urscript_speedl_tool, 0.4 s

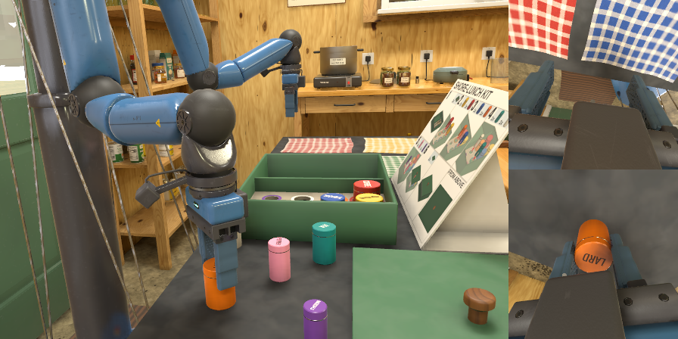R -66 304 554, 0 100 1, 48 0 -88, 43. L 116 200 1426, 0 100 0, -19 0 -98, 94. Base. Camera 357, -1 27 96, 100 5 0

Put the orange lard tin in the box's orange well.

speedl(in_tool([0.001, 0.000, -0.041, 0.00, 0.00, 0.00]), a=5) # right
rq_move(154) # right
speedl(in_tool([0.000, 0.000, 0.000, 0.00, 0.00, 0.00]), a=5) # left
rq_move(0) # left
set_base([0.000, 0.000, 0.000])
